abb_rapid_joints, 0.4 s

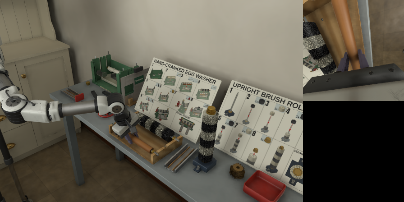R joints 75 72 -81 70 -99 75 56, 785 -367 818, 31 15 -94, -84 -41 -34, 27. Torso joints 657. Base. Camera 572 -1267 1529, 27 83 -49, 95 -32 0
MoveAbsJ [74.9,71.7,-80.8,69.7,-99.4,75.1,55.6], vmax, fine, tool0;
g_MoveTo 27.2;
Set_torso [656.5];
Set_base [0.0,0.0,0.0];

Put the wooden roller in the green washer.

MoveAbsJ [75.8,75.0,-78.1,75.3,-99.3,79.5,60.8], vmax, fine, tool0;
g_MoveTo 12.6;
Set_base [0.1,-0.2,0.0];
